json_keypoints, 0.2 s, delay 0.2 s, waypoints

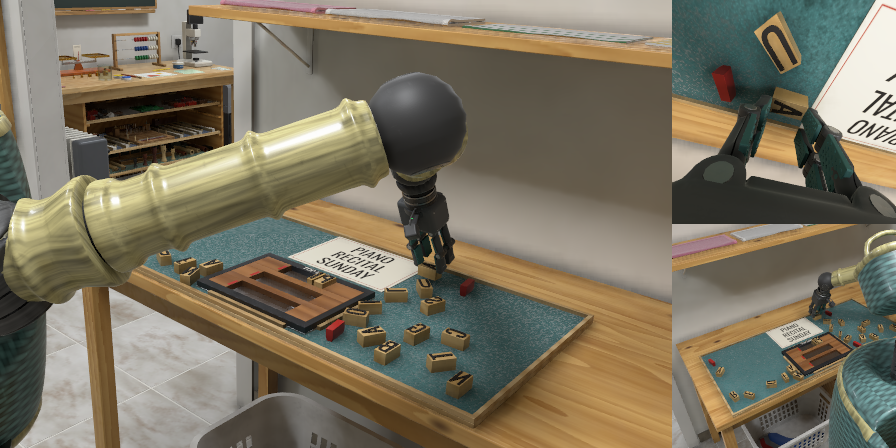R 890 -255 63, 42 3 -91, -8 100 -1, 41. Camera -206 -1054 601, 67 66 -34, 71 -70 4
{"arm": {"points": [840.3, -258.4, 171.6, 892.7, -285.5, 62.8, 888.0, -224.9, 62.4]}}

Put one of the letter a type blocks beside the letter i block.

{"arm": {"points": [818.5, -231.3, 207.9, 865.4, -264.3, 99.4, 870.6, -213.6, 98.2]}}
